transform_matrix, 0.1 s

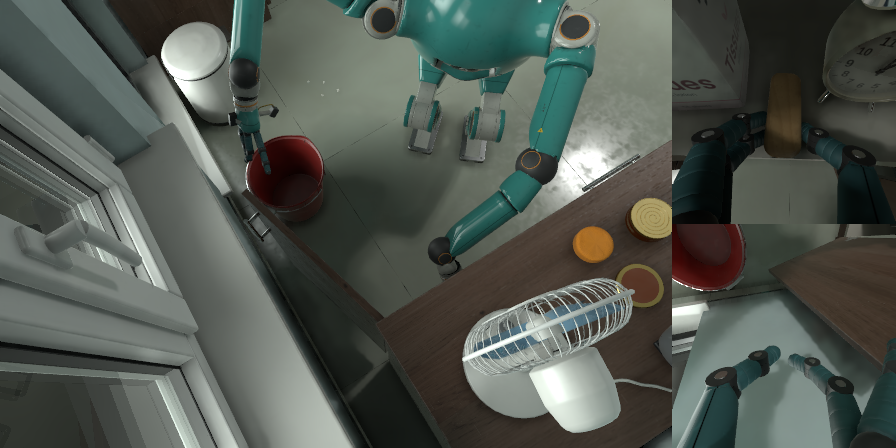R 535 -512 688, 49 -3 -87, 65 68 33, 53, tips 0 -12 145, 12 104 128, -12 12 147. L 786 146 468, 48 47 -74, 70 -71 -1, 28, tips 0 23 145, 12 -24 146, -12 -21 146. Camera 1042 -17 1913, -28 -17 -94, -24 96 -10
right matrix: -0.584 0.649 0.487 0.535 0.730 0.683 -0.035 -0.512 -0.355 0.335 -0.873 0.688; gripper: 0.053; thumb: 0.000 -0.012 0.145; index: 0.012 0.104 0.128; middle: -0.012 0.012 0.147
left matrix: 0.531 0.700 0.477 0.786 0.516 -0.714 0.473 0.146 0.672 -0.006 -0.741 0.468; gripper: 0.028; thumb: 0.000 0.023 0.145; index: 0.012 -0.024 0.146; middle: -0.012 -0.021 0.146

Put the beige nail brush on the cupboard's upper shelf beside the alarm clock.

right matrix: -0.585 0.649 0.486 0.536 0.729 0.683 -0.034 -0.512 -0.354 0.335 -0.873 0.688; gripper: 0.058; thumb: 0.000 -0.026 0.145; index: 0.012 0.075 0.145; middle: -0.012 0.028 0.147
left matrix: 0.534 0.700 0.474 0.786 0.518 -0.714 0.472 0.146 0.669 -0.007 -0.744 0.466; gripper: 0.013; thumb: 0.000 0.005 0.138; index: 0.012 -0.007 0.141; middle: -0.012 -0.008 0.141
